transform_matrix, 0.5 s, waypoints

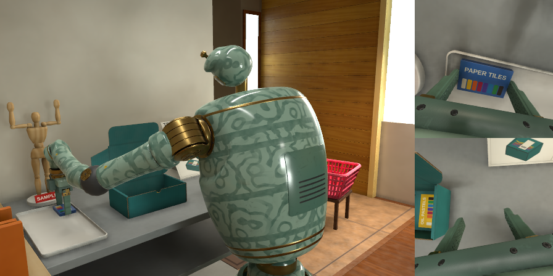R 489 -114 880, 41 10 -91, 24 -97 0, 75. L 642 434 740, 1 -1 -100, -100 0 -1, 89. Base. Camera -623 766 1209, 77 -62 -18, -63 -78 -2
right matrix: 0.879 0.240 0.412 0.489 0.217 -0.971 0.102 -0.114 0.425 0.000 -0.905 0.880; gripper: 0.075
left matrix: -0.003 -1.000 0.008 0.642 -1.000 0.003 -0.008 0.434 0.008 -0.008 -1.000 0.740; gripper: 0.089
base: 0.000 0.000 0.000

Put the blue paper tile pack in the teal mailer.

right matrix: 0.881 0.239 0.407 0.489 0.216 -0.971 0.104 -0.113 0.420 -0.004 -0.907 0.879
left matrix: 0.379 -0.925 0.010 0.549 -0.925 -0.379 -0.012 0.441 0.015 -0.005 -1.000 0.810; gripper: 0.081
